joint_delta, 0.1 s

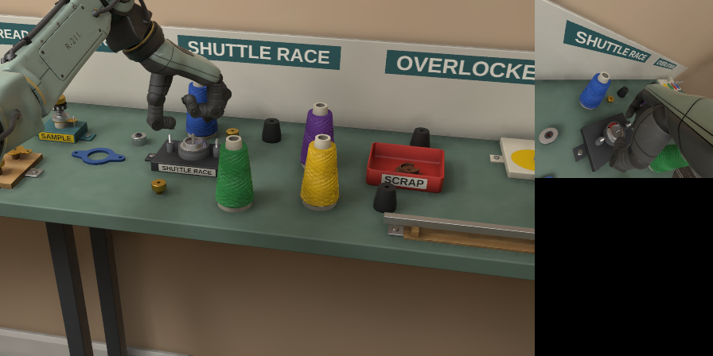R joints -16 9 96 -27 -79 47, 622 70 69, 1 0 -100, 84 -54 0, 28, tips 22 24 129, 22 89 131, 8 52 90, -13 48 80. Torso joints 687. Camera -157 -557 546, 74 45 -50, 53 -85 1

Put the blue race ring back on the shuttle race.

R493487526526509442505t499497504i499504504m500500500r500500500
